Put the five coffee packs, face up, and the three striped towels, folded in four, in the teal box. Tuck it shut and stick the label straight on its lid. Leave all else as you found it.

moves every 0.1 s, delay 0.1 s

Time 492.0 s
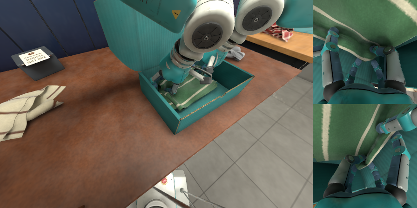C552 R538563337477590537470457585013t500492622i575500622m500518623r467500624e611496280 L508562318477590537531543415029t500524623i576500622m500482623r467500623e456481293 E500552

Rt500495499
Rt500493500
Rt500491501
Rt500490502
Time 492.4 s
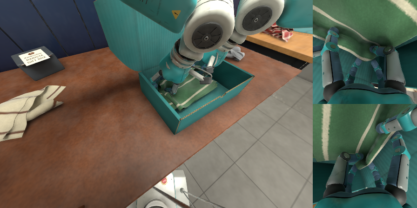C552 R538563337477590537470457585022t500483622i575500622m500518623r467500624e611496280 L508562318477590537531543415029t500524623i576500622m500482623r467500623e456481293 E500552

Rt500492502
Rt500495501
hold
R499496499 L500496499
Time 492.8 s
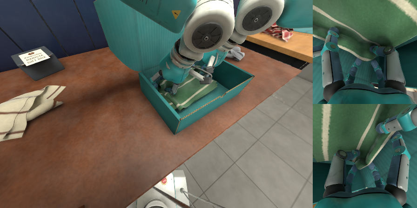C552 R538563337477590537470457585030t500476623i575500622m500518623r467500624e611496280 L508562318477590537531543415029t500524623i576500622m500482623r467500623e456481293 E500552

R499492499 L500493499
R500488499 L500489499
R501486499 L501486498
R500486498 L501486498
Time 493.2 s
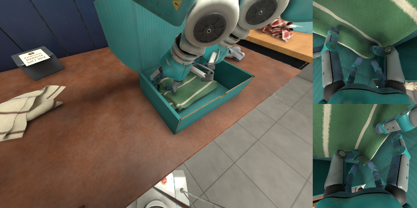C552 R538559337477590537470457585030t500475623i575500622m500518623r467500624e611494280 L508558318477590537531543415029t500525623i576500622m500482623r467500623e455479294 E500552

R500492498500499500500 L500491499
hold
hold
R501493499 L500493499
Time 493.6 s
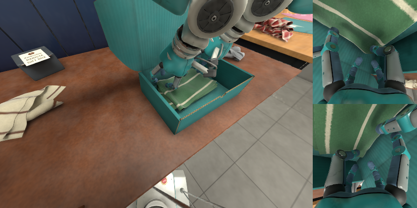C552 R538557336477590537469457585030t500475623i575500622m500518623r467500624e612493280 L508556318477590537531543415029t500525623i576500622m500482623r467500623e455478294 E500552

R501487497 L501487498
R501481496 L502482496499500500500
R503477495499501499500 L503478494498500499500
R505474493496501498500 L505474492497500498500
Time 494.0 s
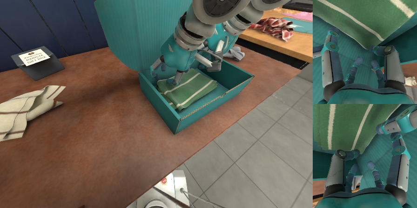C552 R539550335477590537469458585030t500475623i575500622m500518623r467500624e614490280 L509549317478591536531542414029t500525623i576500622m500482623r467500623e454473295 E500552

R505472490495500497500 L506471490495500497500
R507472488493500495500 L508471487493501496500
R508473486491500494500 L509473485492501495500
R509474484490500494500 L508474486491500494500
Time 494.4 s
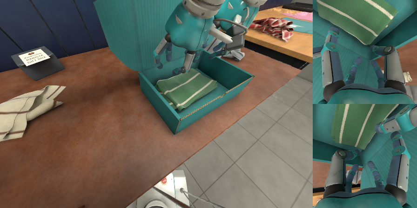C552 R542538330483595527467469589030t500475623i575500622m500518623r467500624e615482282 L513537311483595527532531411029t500525623i576500622m500482623r467500623e452467297 E500552

R510475483490500493500 L508475486490499493500
R510475483491498493500 L505476486490496494500
R510476483491496494500 L501477486491492494500
R509480485492495495500 L497480487494489494500
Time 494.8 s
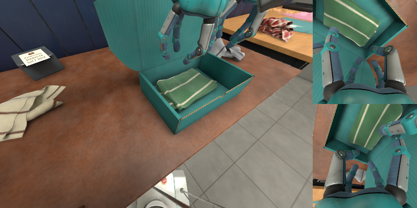C552 R547528323492599512462485591030t500475623i575500622m500518623r467500624e616474283 L515527305492599512540514410029t500525623i576500622m500482623r467500623e447464298 E500552

R507483487494494496500 L493484487495486496500
R507486488495493496500 L490487489496484497500
R507490487496491496500 L488490492497482497500
R505491492498492497500 L489492489497483497500
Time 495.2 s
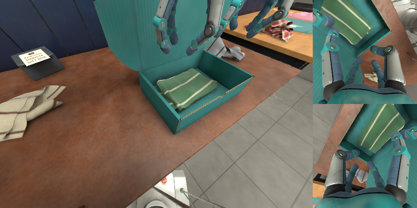C552 R550522318497600504453495588030t500475623i576500622m500518623r467500624e617470283 L512521300497600504560506420029t500525623i575500622m500482623r467500623e441463299 E500552

R504492493498493498500 L489493489498484498500
R503493493498493499500 L489494490499484499500
R503494494498493499500 L488495490499484499500
R503496495499493498500 L488496490499484499500
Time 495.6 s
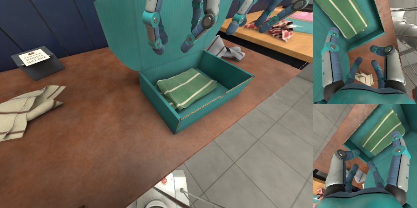C552 R552519315499600501443498582030t500475623i576500622m500518623r467500624e617468282 L507519295499600501578502437029t500525623i575500622m500482623r467500623e435463299 E500552

R503496495499493499500 L488496490499484499500
R502497496499493500500 L490497492499486499500
R502498497500494500500 L492498493500488500500
R501499497500496499500e501497500 L493499494500491500500e495504499
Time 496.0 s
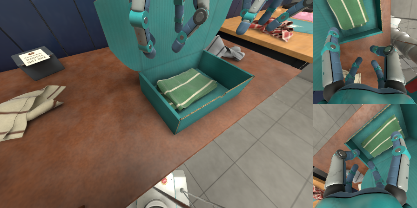C552 R553518314500600500435500576030t500475623i576500622m500518623r467500624e618467282 L502518292500600500590500455029t500525623i575500622m500482623r467500623e430463299 E500552

R501498498500497499500e500497500 L495499496500494500500
R500498499e500499500 L497499498500497500500
Re500500500
hold
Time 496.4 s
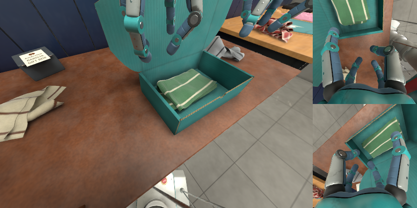C552 R553519313500600500433500574030t500475623i576500622m500518623r467500624e618467282 L501519291500600500592500461029t500525623i575500622m500482623r467500623e428464299 E500552

hold
hold
B496500495
B489500485
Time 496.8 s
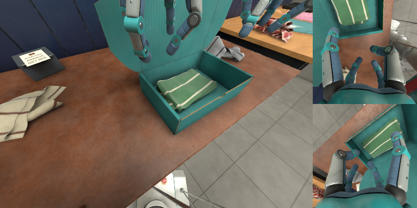C553 R553519313500600500433500574030t500475623i576500622m500518623r467500624e618467281 L501519291500600500592500460029t500525623i575500622m500482623r467500623e429464299 E500552

B482500472
L501497496 B476500462
R501498497 B469499451
B462499440
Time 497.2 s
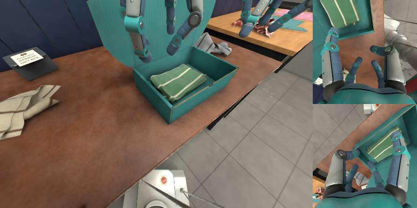C552 R553519313500600500433500574030t500475623i576500622m500518623r467500624e618467281 L501519291500600500592500460029t500525623i575500622m500482623r467500623e429464299 E500552

L500499498 B457498428
L501498497 B454498419
R500499499 B450498407
R501499500500501500500 B448498398
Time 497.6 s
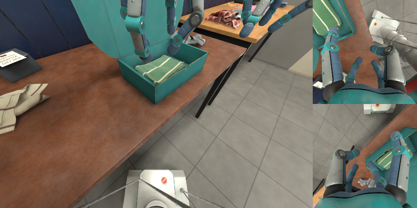C552 R553519313500600500433500574030t500475623i576500622m500518623r467500624e619467281 L501519291500600500592500460029t500525623i575500622m500482623r467500623e429464299 E500552

B447496395
R500498499 L500499499 B446495396
B447493397
B449492399
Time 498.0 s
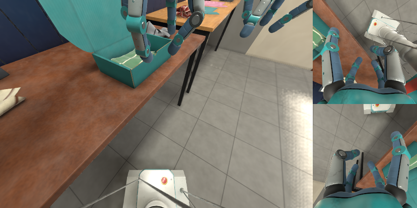C552 R554519313500600500434500575030t500475623i576500622m500518623r467500624e619467281 L501519291500600500592500460029t500525623i575500622m500482623r467500623e429464300 E500552

B452490403
B455488409
B460486416
B466485424
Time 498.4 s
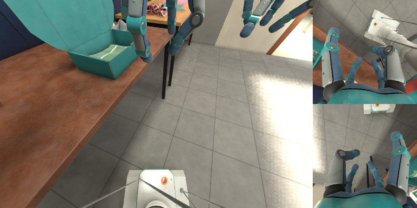C552 R554519313500600500434500575030t500475623i576500622m500518623r467500624e619467282 L501519291500600500592500460029t500525623i575500622m500482623r467500623e429464300 E500552

B472483433
R499500501 B479482443
L499499501 B486481455
hold
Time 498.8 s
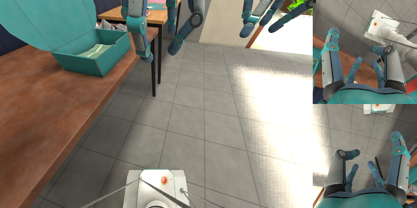C552 R553519313500600500434500575030t500475623i576500622m500518623r467500624e619467282 L501519291500600500592500460029t500525623i575500622m500482623r467500623e429464300 E500552

B495479487
R499499501500499500500 L499499500 B495478509
B495478522
R498497498 B495479529
